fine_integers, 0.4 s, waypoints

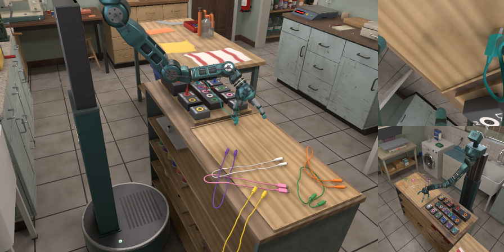R 628 -260 957, 33 -12 -93, -22 95 -21, 148, tips 0 -84 153, 73 42 152, -73 42 152. Base. Camera -180 -1329 1717, 34 77 -54, 92 -40 1
62792,-25956,95662,-3675,27852,-2416,14780,0,-8423,15271,7273,4199,15194,-7313,4222,15246,0,0,0

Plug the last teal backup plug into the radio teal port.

63457,-22965,94901,-3654,27691,-2486,14771,0,-8376,15243,7345,4263,15232,-7312,4244,15238,0,0,-1
